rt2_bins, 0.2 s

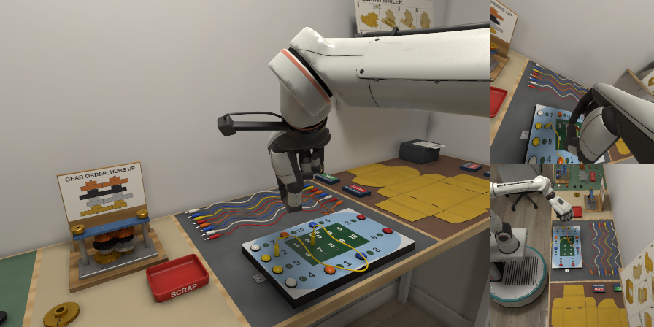R 515 -10 157, 0 -12 -99, 89 -45 5, 0, tips 25 53 155, 27 76 157, 9 64 89, -15 61 79, -31 59 72. Base. Camera 91 312 419, 84 -45 -31, -48 -88 -3

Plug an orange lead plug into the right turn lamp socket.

0 132 114 130 104 138 117 255 128 128 128 128 128 128 128 128 128 128 128 128 128 128 128 128 128 128
